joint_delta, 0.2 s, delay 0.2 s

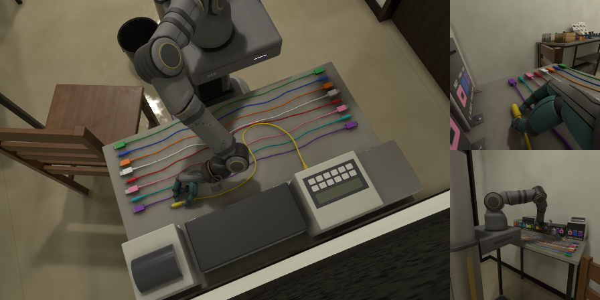R joints 48 75 44 95 63 -89 29, 477 -260 13, 51 -57 -65, -75 -67 0, 8, tips 13 24 104, 13 52 106, 5 37 55. Torso joints 575. Base. Camera 732 -175 974, -34 9 -94, 37 93 -5

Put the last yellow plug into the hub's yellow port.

R540463571503599488381501t500501500i500502500m500500504
